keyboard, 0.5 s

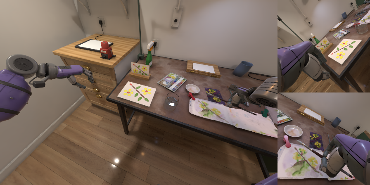R 454 389 291, 2 100 7, 66 -6 75, 0, tips 18 37 106, 19 54 107, 6 45 63, -10 43 56. L -272 332 382, 20 96 19, -69 28 -67, 32, tips 15 -23 124, 21 -70 126, 4 -70 125, -13 -71 122. Base. Camera 521, 0 72 69, 100 0 0

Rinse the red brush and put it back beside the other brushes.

R> d10 f13 s10 i4 e9 j7
